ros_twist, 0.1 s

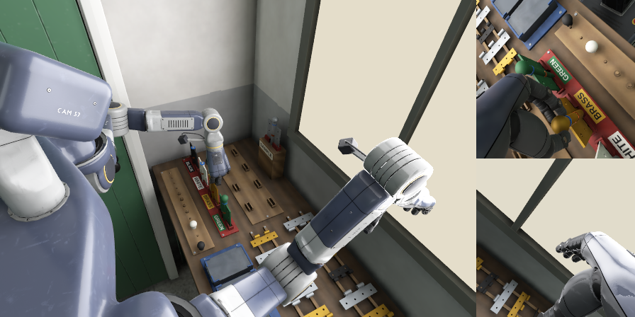R 581 -198 1259, 0 0 -100, 100 0 0, 96, tips 15 -12 123, 21 106 124, 4 106 125, -13 107 122, -28 104 102. L 454 350 991, 10 40 -91, 22 88 41, 18, tips 16 -28 124, 24 -61 126, 6 -62 125, -10 -43 56, -22 -42 51. Base. Camera 111 -338 1749, 42 63 -66, 83 -55 0

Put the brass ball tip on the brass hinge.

right_twist: {linear: {x: 0.000, y: 0.000, z: 0.000}, angular: {x: 0.00, y: 0.00, z: 0.00}}
right_gripper: {position: 0.096}
right_thumb: {thumb_x: 0.000, thumb_y: 0.000, thumb_z: 0.000}
right_index: {index_x: 0.000, index_y: 0.000, index_z: 0.000}
right_middle: {middle_x: 0.000, middle_y: 0.000, middle_z: 0.000}
right_ring: {ring_x: 0.000, ring_y: 0.000, ring_z: 0.000}
right_little: {little_x: 0.000, little_y: 0.000, little_z: 0.000}
left_twist: {linear: {x: -0.004, y: -0.001, z: -0.002}, angular: {x: -0.01, y: -0.01, z: -1.49}}
left_gripper: {position: 0.004}
left_thumb: {thumb_x: 0.000, thumb_y: 0.000, thumb_z: 0.000}
left_index: {index_x: 0.000, index_y: 0.000, index_z: 0.000}
left_middle: {middle_x: 0.000, middle_y: 0.000, middle_z: 0.000}
left_ring: {ring_x: 0.000, ring_y: 0.000, ring_z: 0.000}
left_little: {little_x: 0.000, little_y: 0.000, little_z: 0.000}
cmd_vel: {linear: {x: 0.000, y: 0.000}, angular: {z: 0.00}}
